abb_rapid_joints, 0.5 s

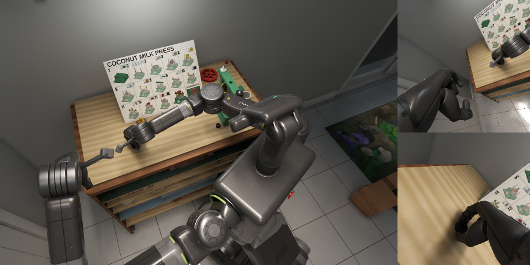R joints 86 -7 -93 69 48 -81 85, 536 137 29, 0 0 -100, 100 -6 0, 28, tips 15 26 125, 24 68 126, 6 69 125, -10 40 66, -21 39 59. L joints 116 80 -69 112 97 -96 24, 374 370 320, -1 0 -100, -98 18 1, 21, tips 17 -22 107, 17 -72 108, 6 -43 74, -10 -40 66, -22 -39 60. Torso joints 296. Base. Camera -56 354 977, 37 -41 -83, -73 -69 1
T_ROB_R: MoveAbsJ [86.0,-7.2,-92.9,69.2,48.1,-80.8,84.9], vmax, fine, tool0;
T_ROB_R: g_MoveTo 27.9;
T_ROB_R: Set_thumb [14.9,25.6,125.1];
T_ROB_R: Set_index [23.9,68.2,125.8];
T_ROB_R: Set_middle [6.4,68.8,125.4];
T_ROB_R: Set_ring [-10.0,40.3,66.2];
T_ROB_R: Set_little [-21.2,39.3,59.4];
T_ROB_L: MoveAbsJ [116.3,79.6,-69.4,112.0,96.5,-95.5,24.3], vmax, fine, tool0;
T_ROB_L: g_MoveTo 20.6;
T_ROB_L: Set_thumb [16.6,-21.9,106.8];
T_ROB_L: Set_index [16.7,-71.7,107.8];
T_ROB_L: Set_middle [6.2,-43.3,74.0];
T_ROB_L: Set_ring [-10.0,-39.8,65.9];
T_ROB_L: Set_little [-21.6,-38.6,59.8];
Set_torso [295.9];
Set_base [0.0,0.0,0.0];

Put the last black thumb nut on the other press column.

T_ROB_R: g_MoveTo 10.3;
T_ROB_R: Set_thumb [16.9,48.0,118.6];
T_ROB_R: Set_index [22.9,57.2,123.2];
T_ROB_R: Set_middle [6.4,60.2,122.3];
T_ROB_R: Set_ring [-10.0,40.3,62.2];
T_ROB_R: Set_little [-21.2,39.3,56.4];
T_ROB_L: g_MoveTo 20.7;
T_ROB_L: Set_thumb [16.6,-22.0,106.8];
T_ROB_L: Set_index [17.0,-72.0,107.9];
T_ROB_L: Set_middle [6.3,-43.3,74.1];
T_ROB_L: Set_ring [-10.1,-39.8,65.8];
T_ROB_L: Set_little [-21.3,-38.6,59.9];
